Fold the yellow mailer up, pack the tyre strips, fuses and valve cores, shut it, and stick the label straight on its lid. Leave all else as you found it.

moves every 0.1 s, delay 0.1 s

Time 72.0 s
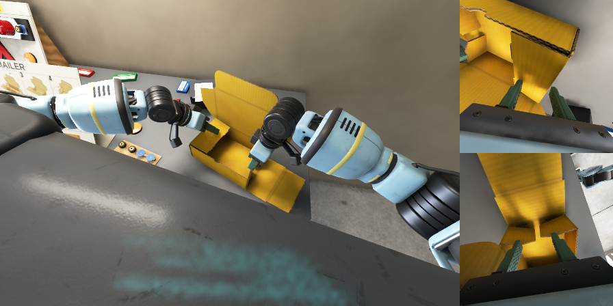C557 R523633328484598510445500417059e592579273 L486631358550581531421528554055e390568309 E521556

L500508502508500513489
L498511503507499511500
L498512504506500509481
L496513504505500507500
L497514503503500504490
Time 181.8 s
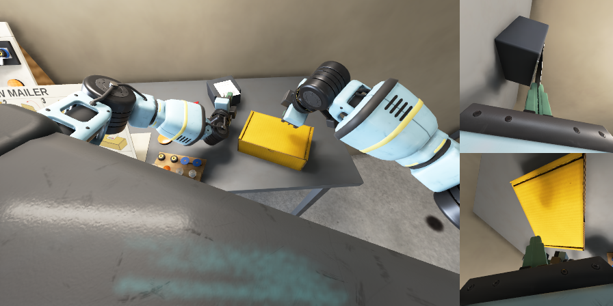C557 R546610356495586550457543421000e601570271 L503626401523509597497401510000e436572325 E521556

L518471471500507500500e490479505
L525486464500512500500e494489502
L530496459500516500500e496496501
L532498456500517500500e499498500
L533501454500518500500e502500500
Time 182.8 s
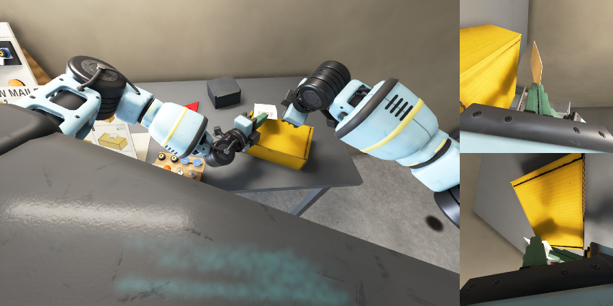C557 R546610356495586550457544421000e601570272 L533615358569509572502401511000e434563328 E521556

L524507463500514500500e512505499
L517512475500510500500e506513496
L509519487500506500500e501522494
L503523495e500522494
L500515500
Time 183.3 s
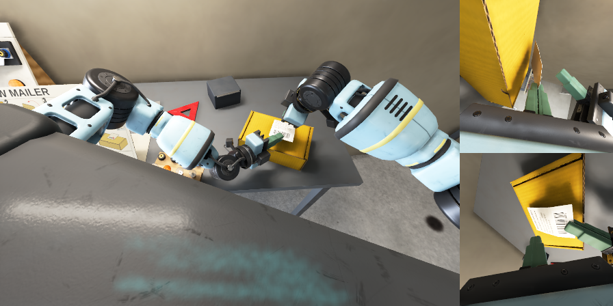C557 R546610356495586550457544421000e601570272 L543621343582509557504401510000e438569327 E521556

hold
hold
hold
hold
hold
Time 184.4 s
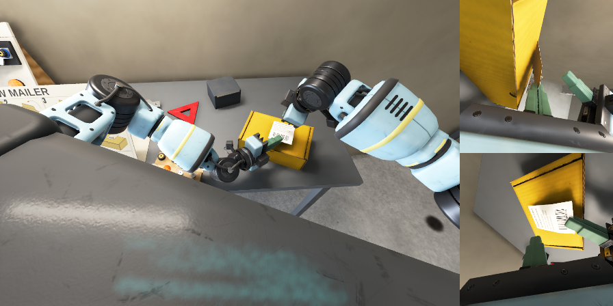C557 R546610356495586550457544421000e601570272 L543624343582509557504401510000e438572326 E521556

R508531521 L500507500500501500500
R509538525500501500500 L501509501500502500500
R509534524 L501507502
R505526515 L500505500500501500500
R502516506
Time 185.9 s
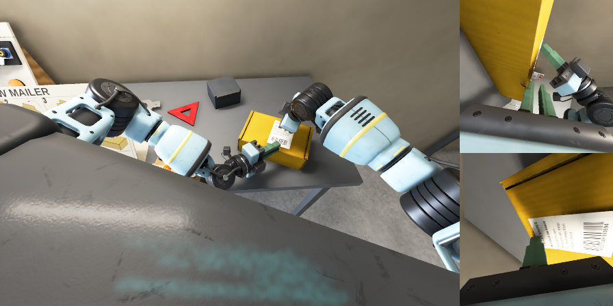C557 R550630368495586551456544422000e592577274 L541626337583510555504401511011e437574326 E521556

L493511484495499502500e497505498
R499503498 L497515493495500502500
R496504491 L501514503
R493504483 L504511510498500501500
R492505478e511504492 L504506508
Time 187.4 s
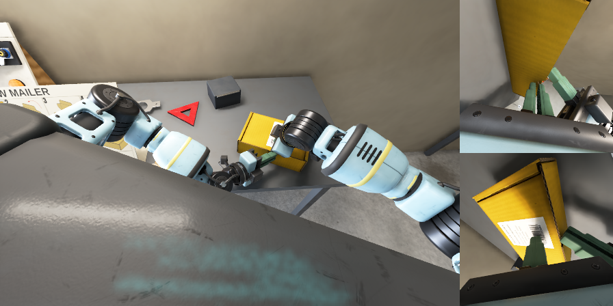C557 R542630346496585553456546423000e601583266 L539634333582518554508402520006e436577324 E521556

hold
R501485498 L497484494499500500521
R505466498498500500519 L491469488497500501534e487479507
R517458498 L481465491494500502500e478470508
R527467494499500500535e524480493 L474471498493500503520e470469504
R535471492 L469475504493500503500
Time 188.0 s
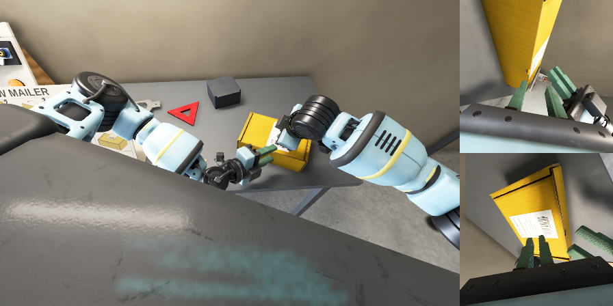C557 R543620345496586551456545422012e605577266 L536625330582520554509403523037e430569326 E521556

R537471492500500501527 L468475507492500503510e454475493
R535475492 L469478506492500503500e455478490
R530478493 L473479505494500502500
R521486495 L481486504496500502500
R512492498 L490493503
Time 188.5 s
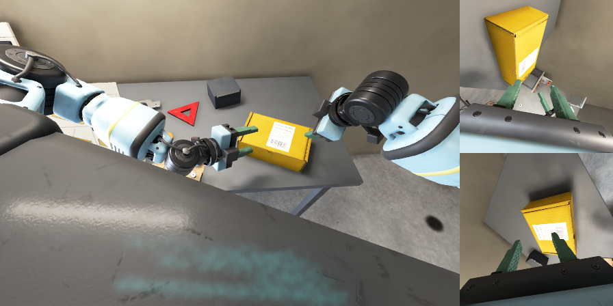C557 R563604341495586551456544422060e619569258 L518610333580533550514408537060e408555323 E521556

L496498502499500500500
R501500500
hold
hold
hold
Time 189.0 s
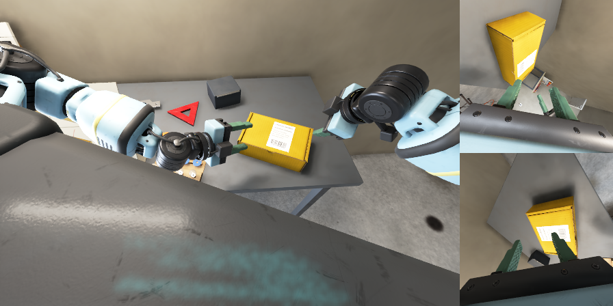C557 R567602341495586551456544422060e621568257 L515608333580535549515409539060e405552322 E521556

hold
hold
hold
R500501500
hold
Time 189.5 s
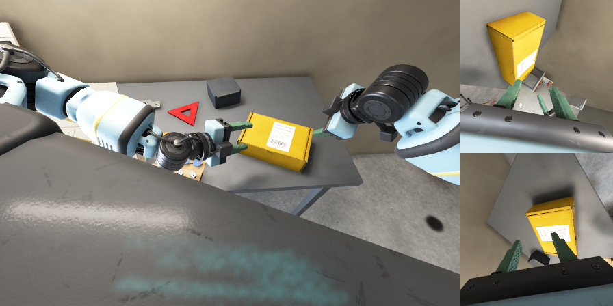C557 R567602341495586551456544422060e621568257 L515608333580535549515409539060e405552322 E521556

done
